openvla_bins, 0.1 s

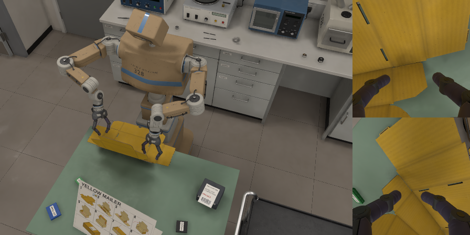R -439 87 1901, 7 91 41, 77 -31 55, 30, tips 0 -24 146, 0 23 147. L -146 213 1828, -16 81 57, 87 39 -31, 66, tips 0 41 146, 0 -41 147. Base. Camera 2506, 1 -61 -79

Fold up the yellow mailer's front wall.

133 127 128 125 116 120 61 128 128 128 128 128 128 124 126 129 129 130 130 134 128 128 128 128 128 128 128 128 128
